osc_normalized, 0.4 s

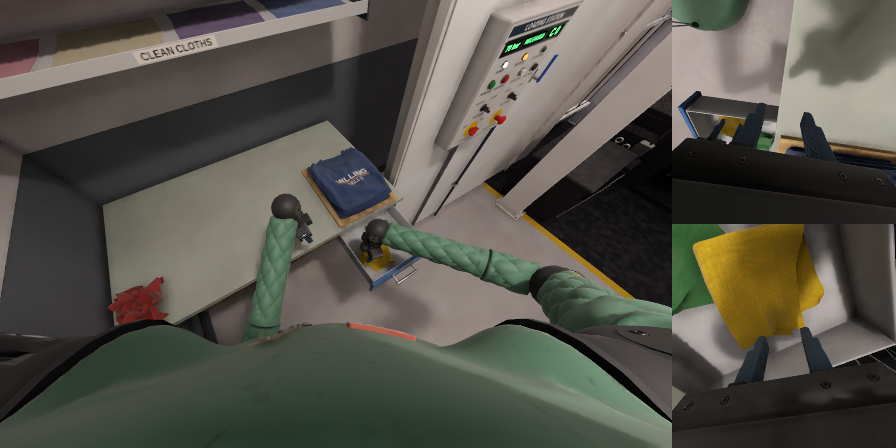R 529 -141 753, -2 6 -100, -96 -29 0, 42. L 547 109 907, 10 -19 -98, 89 45 0, 45. Base. Head 0 58. Camera 128 -3 1665, 52 0 -85, 0 -100 0

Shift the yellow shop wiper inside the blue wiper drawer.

[0.010, -0.013, -0.169, 0.000, 0.000, 0.000, 0.23, 0.000, 0.000, 0.000, 0.000, 0.000, 0.000, 0.18, 0.000, 0.000, 0.000, 0.000, 0.000]
